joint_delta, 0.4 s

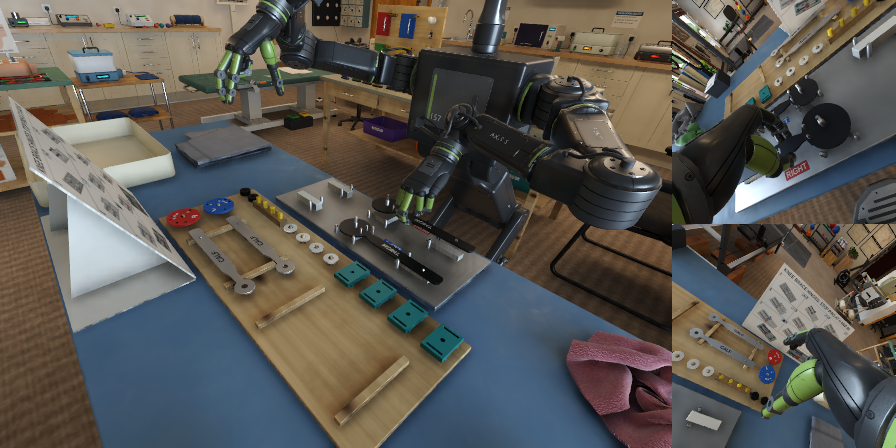R joints 100 36 -67 88 -112 96 -133, 564 -173 287, 0 0 -100, 100 0 0, 96, tips 15 -12 123, 23 106 124, 6 106 125, -10 40 66, -21 39 60. L joints 78 37 -87 144 43 -104 100, 350 96 54, 2 0 -100, -100 -1 -2, 21, tips 15 -29 124, 23 -65 125, 7 -65 125, -10 -43 56, -22 -42 51. Torso joints 322. Base. Camera 905 456 440, -57 -62 -55, -76 65 4

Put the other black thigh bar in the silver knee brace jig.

Rt500500500i499500500m499500500r500500500l501499501 L492502491501480504501485t501488497i500506498m500506498r500500500l501501501 B500500500
